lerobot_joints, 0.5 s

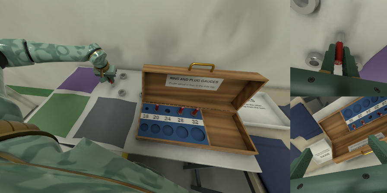R joints 169 42 -102 101 -93 144 -173, 295 -199 500, 12 1 -99, 0 100 1, 110. L joints 113 70 -121 107 -126 76 -140, 490 409 58, 24 9 -97, -34 94 1, 14. Torso joints 309. Base. Head 23 52. Camera 147 29 478, 57 24 -78, 39 -92 0
{"right_j1.pos": 169.4, "right_j2.pos": 41.6, "right_j3.pos": -101.7, "right_j4.pos": 100.5, "right_j5.pos": -93.3, "right_j6.pos": 144.3, "right_j7.pos": -172.6, "right_grip.pos": 100, "left_j1.pos": 113.4, "left_j2.pos": 70.2, "left_j3.pos": -121.5, "left_j4.pos": 107.5, "left_j5.pos": -125.6, "left_j6.pos": 76.1, "left_j7.pos": -140.2, "left_grip.pos": 13, "t1.pos": 309.1, "forward.pos": 0.0, "left.pos": 0.0, "turn_left.pos": 0.0, "pan.pos": 22.8, "tilt.pos": 51.6}

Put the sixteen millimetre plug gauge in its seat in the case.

{"right_j1.pos": 169.2, "right_j2.pos": 41.7, "right_j3.pos": -101.5, "right_j4.pos": 100.6, "right_j5.pos": -93.5, "right_j6.pos": 144.5, "right_j7.pos": -172.6, "right_grip.pos": 100, "left_j1.pos": 124.1, "left_j2.pos": 72.8, "left_j3.pos": -121.5, "left_j4.pos": 113.8, "left_j5.pos": -125.0, "left_j6.pos": 87.6, "left_j7.pos": -143.9, "left_grip.pos": 0, "t1.pos": 309.2, "forward.pos": 0.0, "left.pos": 0.0, "turn_left.pos": 0.0, "pan.pos": 22.7, "tilt.pos": 51.7}
